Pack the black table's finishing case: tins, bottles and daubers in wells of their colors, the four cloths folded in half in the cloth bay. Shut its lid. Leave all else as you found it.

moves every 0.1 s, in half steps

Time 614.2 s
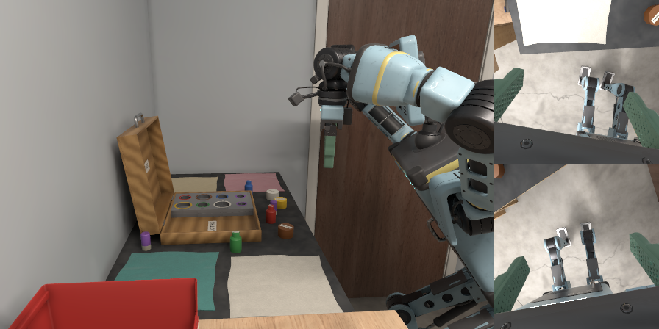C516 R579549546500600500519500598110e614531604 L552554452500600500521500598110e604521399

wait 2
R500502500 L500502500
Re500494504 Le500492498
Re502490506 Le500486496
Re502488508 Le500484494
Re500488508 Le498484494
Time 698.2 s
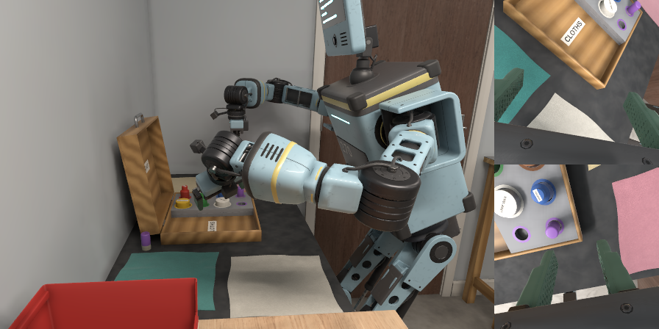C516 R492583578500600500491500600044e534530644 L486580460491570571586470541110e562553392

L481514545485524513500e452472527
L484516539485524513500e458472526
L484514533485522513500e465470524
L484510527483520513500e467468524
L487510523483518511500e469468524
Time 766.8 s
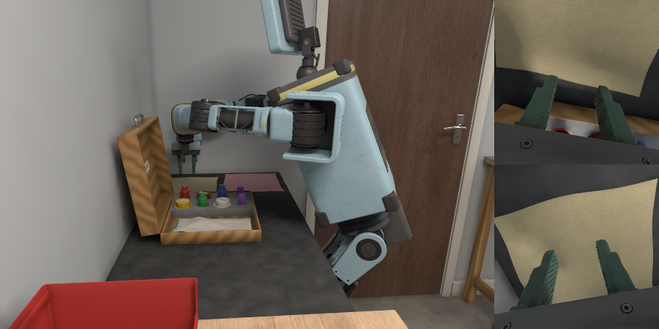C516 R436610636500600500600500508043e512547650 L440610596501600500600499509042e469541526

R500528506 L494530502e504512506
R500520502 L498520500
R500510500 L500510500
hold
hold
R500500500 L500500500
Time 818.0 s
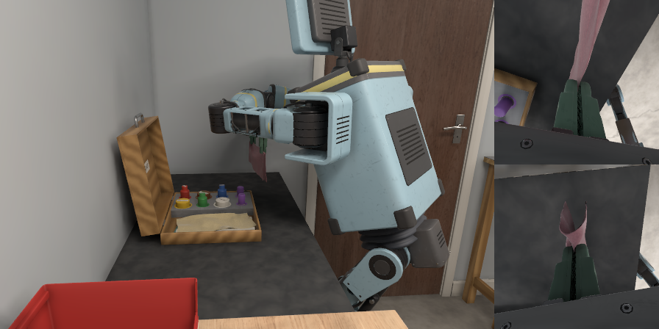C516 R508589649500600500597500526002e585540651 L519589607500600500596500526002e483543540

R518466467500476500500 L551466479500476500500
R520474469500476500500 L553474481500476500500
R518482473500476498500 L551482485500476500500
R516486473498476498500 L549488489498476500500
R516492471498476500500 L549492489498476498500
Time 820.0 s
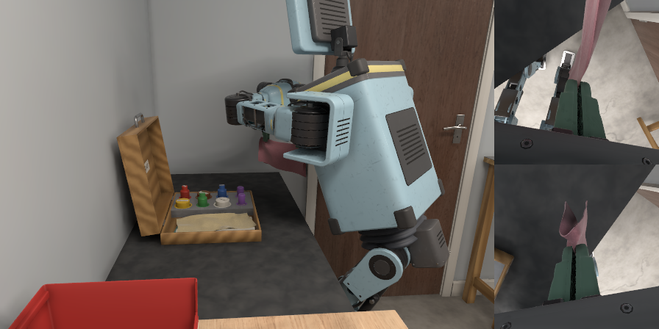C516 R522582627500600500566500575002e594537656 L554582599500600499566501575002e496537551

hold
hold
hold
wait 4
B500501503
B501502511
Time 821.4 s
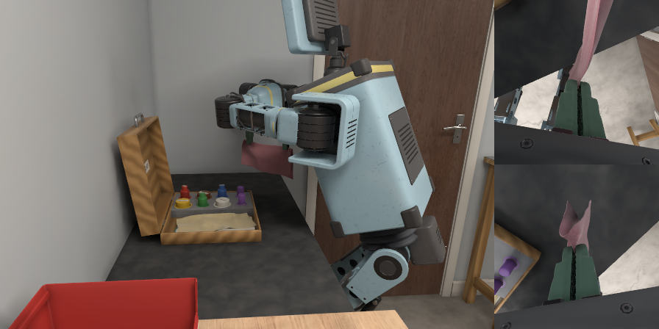C516 R502582612500600500552500585002e571537652 L538582589500600499552501585002e489537535

B506513568
B507514573
B507514576
B507514578
B506514578
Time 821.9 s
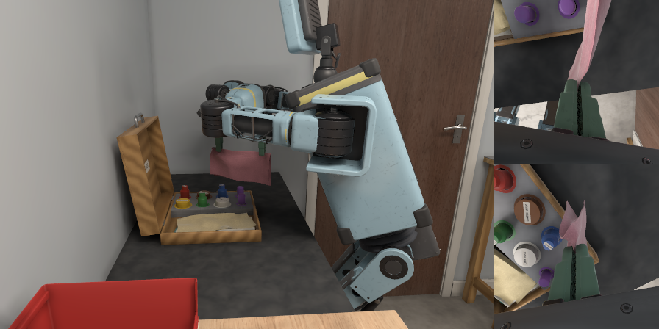C516 R475582582500600500529500596002e529537637 L516582569500600499529501596002e482537501

B506514576
B506514573
B507513568
B506511562
B505510554
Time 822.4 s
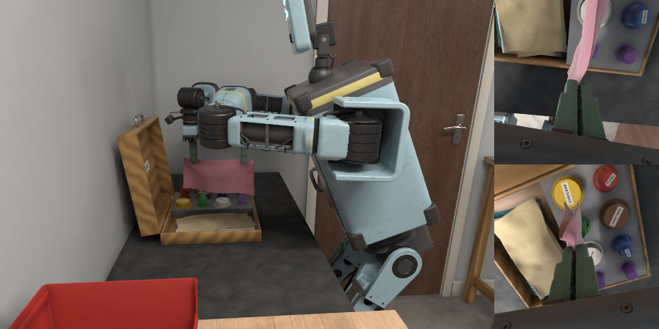C516 R455582540500600500501500600002e494537611 L498582540501600499501501600002e485537468

B504508545
B503506534
B502504524
B501502513
hold
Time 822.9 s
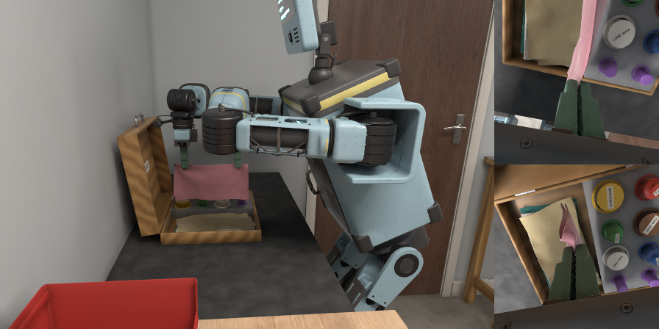C516 R452582525500600500491500600002e481537597 L494582529501600499491501600002e489537454

hold
hold
hold
hold
hold
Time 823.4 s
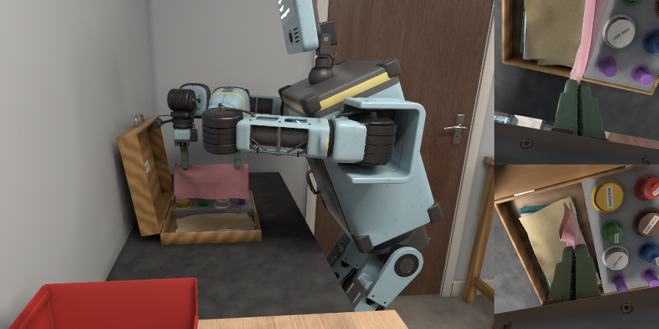C516 R452582526500600500491500600002e481537597 L494582529500600499491501600002e489537454

hold
hold
hold
hold
hold
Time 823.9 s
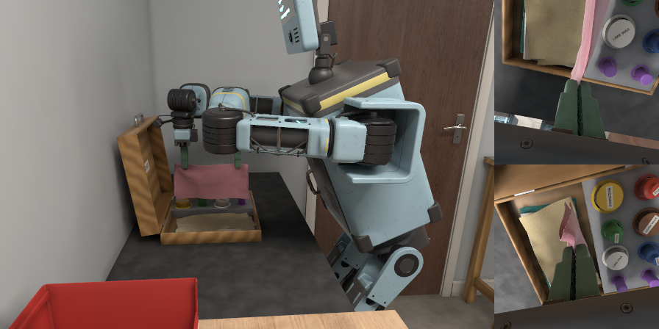C516 R452582526500600500491500600002e481537597 L494582529500600499491501600002e489537454

hold
hold
hold
hold
hold
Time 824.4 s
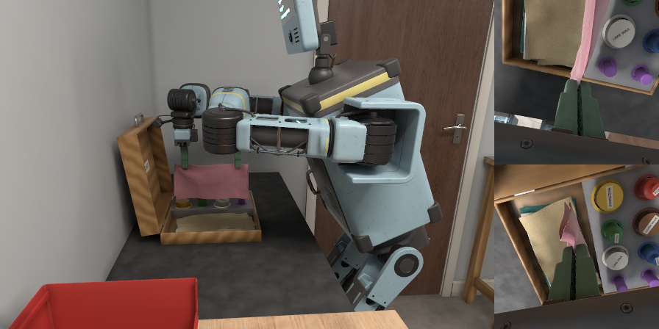C516 R452582526500600500491500600002e481537597 L494582529500600499491501600002e489537454

hold
hold
hold
R500508500500502500500 L500508500502502500500
R500516498500504500500 L502516500502504500500
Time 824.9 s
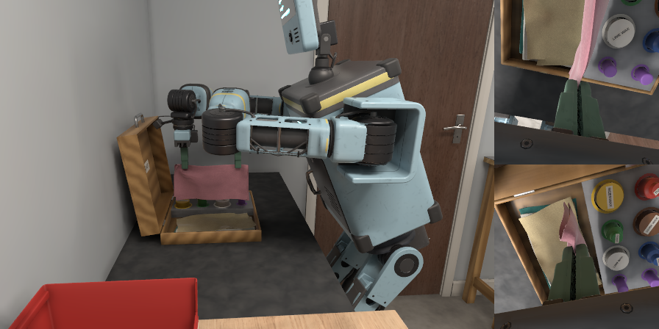C516 R452583526500600500492500600002e481538597 L494582529500600500492500600002e489538454

R500524498 L502524500
R502528498 L500528500
R502532498500498500500 L500532498500498500500
R500534498 L502532498
R500532496500498500500 L502532500
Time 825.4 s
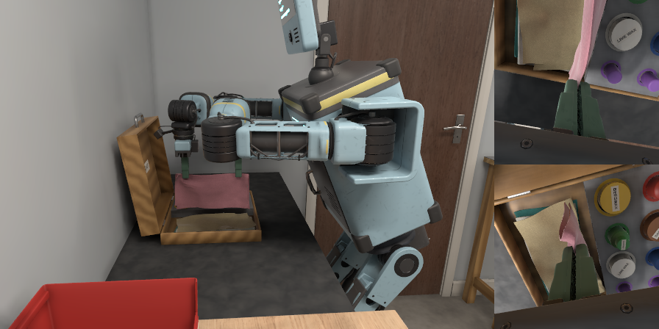C516 R452591525500600500492500600002e481542597 L495591529500600500492500600002e489542453

R500530496 L500530500500498500500
R502528496 L500528498
R502526496 L500526496
R500524492504500500500 L503524490504500500500
R501524486506500500500 L503522486508500500500
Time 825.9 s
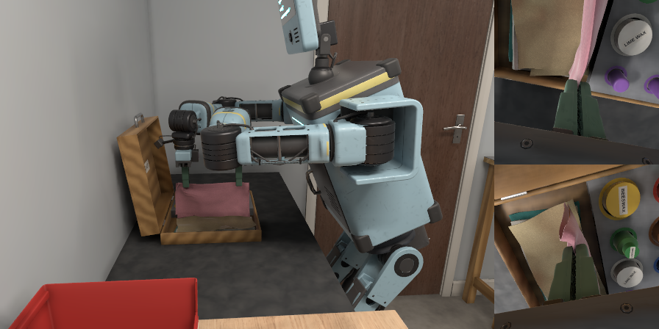C516 R453599523500600502492498600002e480545596 L495598528500600502491498600002e489547451

R501522480508498500500 L501522482510500501500
R501522480510498501500 L501522480510500501500
R501522480510500501500 L501522480508500500500
R501522480508500502500 L503522480508500500500
R501522480508500502500 L503522480510500501500
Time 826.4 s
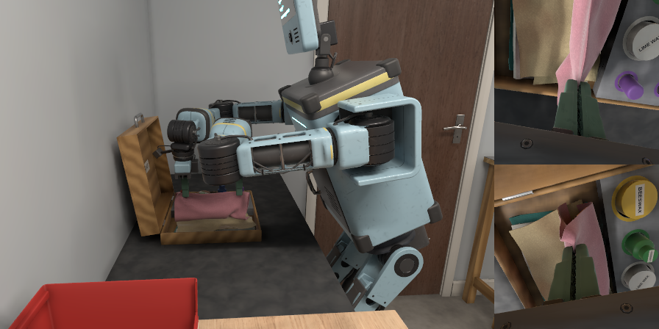C516 R453604518499600509491491599002e478547587 L495604523499600509492491599002e489552442

R501522480508500500500 L503522478510500501500
R501522480508500500500 L503522478508500500500
R501522480510500501500 L501522480508500500500e504510464
R501522480510500501500 L501522482510500501500
R503522480510500501500 L501520480510500501500
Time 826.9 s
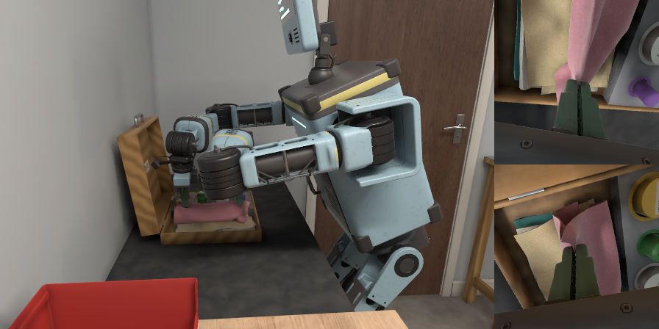C516 R453611512499598519492481598002e476550577 L496610517498598519492481598002e490557431

R503520480510500503500 L503522480510500501500
R501522480512500503500 L503522480512500501500
R501522480512500501500 L503522480512500501500
R501522478512500501500 L501520480512500501500
R501522480512498501500 L503520480512500501500
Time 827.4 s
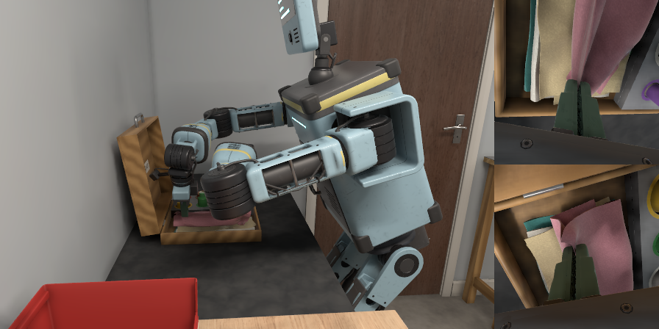C516 R454616507497596528492472596002e476552566 L496616512497596528492472596002e494563420

R501522480512498501500 L503522480512500501500
R501520480512500501500 L503522480512500501500
R501520480512500503500 L501522480512500501500
R501518482510500503500 L501518482512500501500
R501516484508500500500 L503516486510498501500
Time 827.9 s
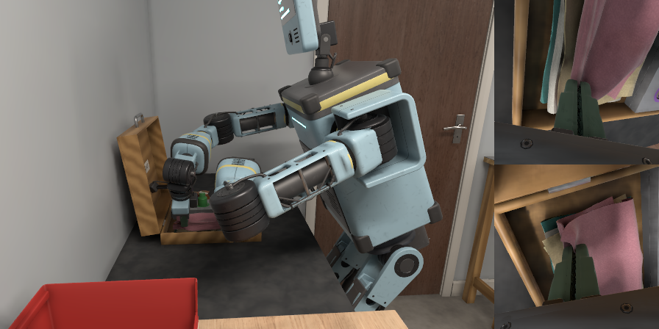C516 R454622502496592539492461592002e478555554 L497622506496592539492461592002e500568409

R503514488508500500500 L503512488508500500500
R500510492 L500508492506500500500
R500504496 L500506496
R500502500502500500500
R500500500 L500500500
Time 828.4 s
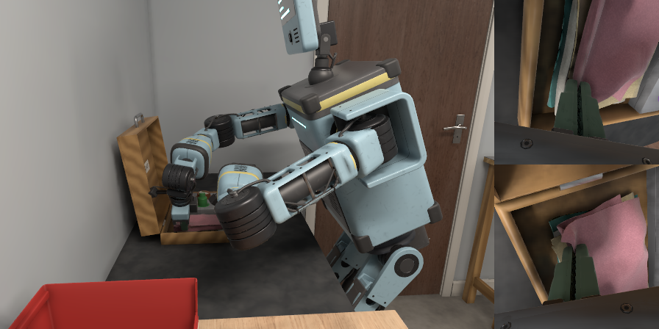C516 R455624500496591542492458590002e479556549 L497624505496591542492458590002e503570405

hold
hold
R500500496 L500500498
R500500494 L500500494
R500500492 L500498492
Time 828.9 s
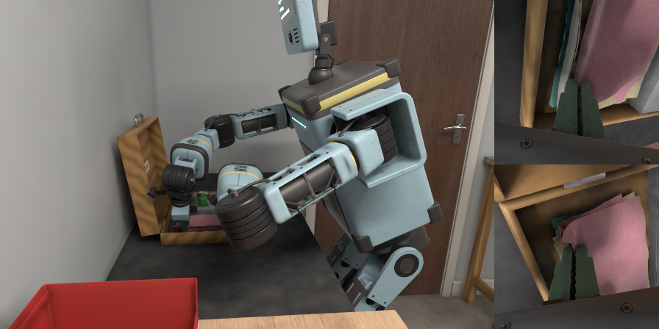C516 R455624499496591542492457590002e479556548 L497624504496591542492458590002e503570404

R500498492 L500498492
R500498494 L500498494
R500500494 L500500494
R500500494 L500500494
hold
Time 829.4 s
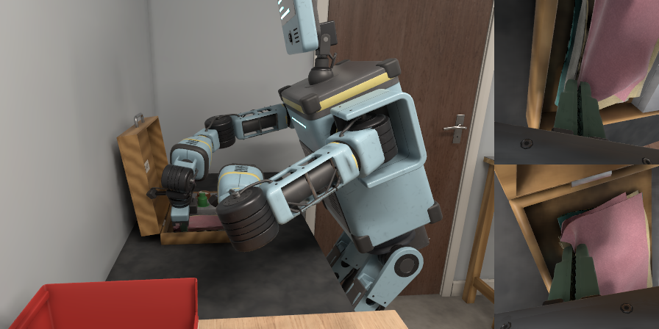C516 R455624497496591542492457590002e480556546 L497623502496591542492458590002e504570402

hold
L500500500
hold
hold
R500500500500500500512 L500500500500500500512
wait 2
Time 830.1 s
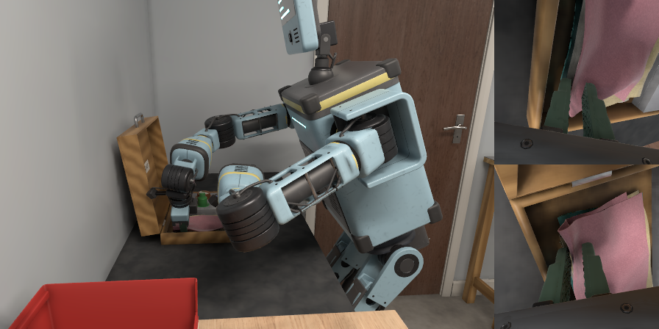C516 R455624497496591542492458590014e480556546 L497623502496591542492458590014e504570402

hold
R500498498 L500498498
R500494496 L500494496
R500490494 L500490496
R500486494 L500486494
R500482492 L500482492
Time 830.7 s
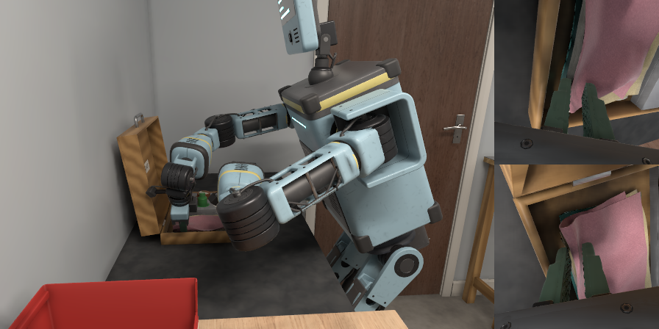C516 R455622496496591542492457590014e480555545 L497621501496591542492458590014e504569401

R501476490 L501476490e499478490
R501468488496500500504 L501468488496500500504
R501458486490500499500 L501460486492500498500
R501452488486500499506 L501452486486500497510
R501444488480500497500 L501446488480500499500
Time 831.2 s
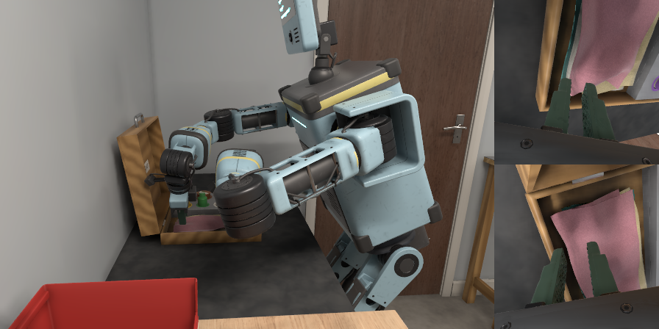C516 R455614493496592538492462592024e478550547 L497613498497592539492461592014e502561400

R501442490478500497504 L501444490476500499514
R500444494478500499500 L500444492476500499500
R500454494480500499500 L500454494480500499500
R500468496484500499500 L498468496486500499500e485460525
R500482498492500500500 L498482498490500497500
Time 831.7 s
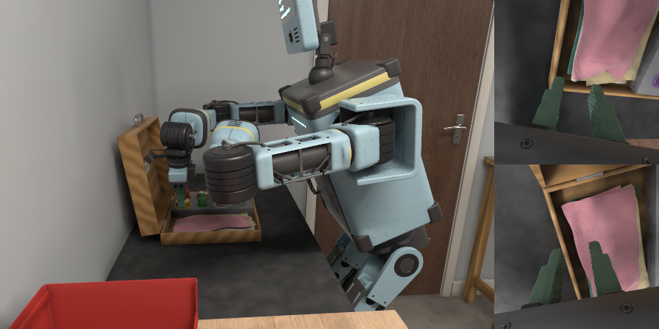C516 R455599491498598518491482598028e476544556 L498598496498598519491481598028e495548408

hold
R500498498 L500498500
hold
hold
R502488506498506502500 L500500494
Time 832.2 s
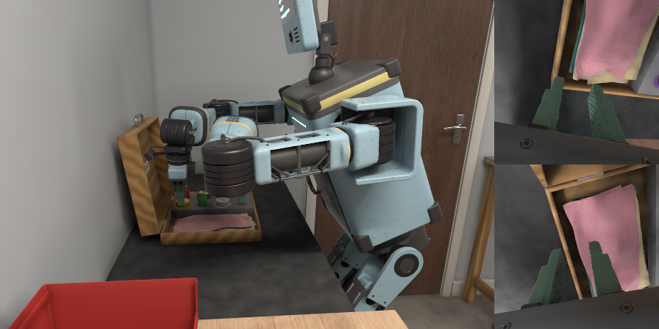C516 R455598491498598517491482598028e476544557 L498597496499598517491483598028e495547410

R501476512496512504500 L499500490
R503462518494518506500 L499498484498500500500
R505454522494522506500e498464538 L499496482
R504444526494526508500e500448540 L499496478498500500500
R504440526492530508500e502454542 L498496474496500500500
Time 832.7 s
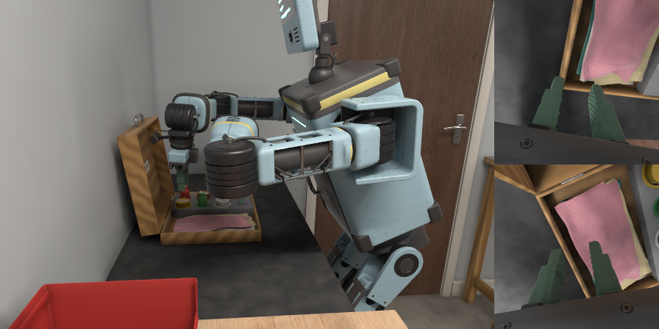C516 R456587496495599513510488599028e476536565 L497596491499599516491484598028e497546406

R504438528489532509500 L498496474
R502438530491530510500 L498494474496502500500
R502436530491530510500 L498494474
R502436528491530510500e510458539 L500496474496500500500
R500436530492530508500e514446537 L500496474
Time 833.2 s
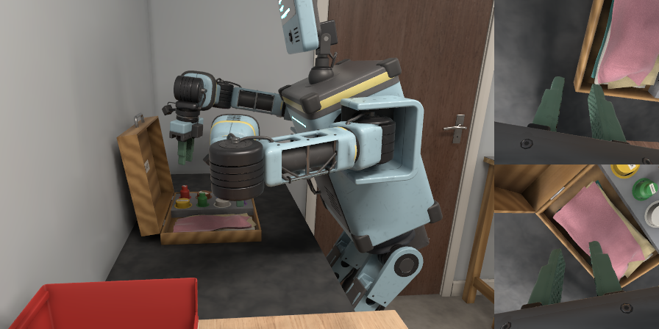C516 R457570504489599506538499592028e477526577 L497595484499599513492487599028e499544400

R498438530492530508500e516450537 L498494474496500500500
R498442528489530509500 L498494474496500500500
R496446526489530511500 L498496474496500500500
R492448526489528511500 L498496474
R490448525489528511500 L497494476496500500500
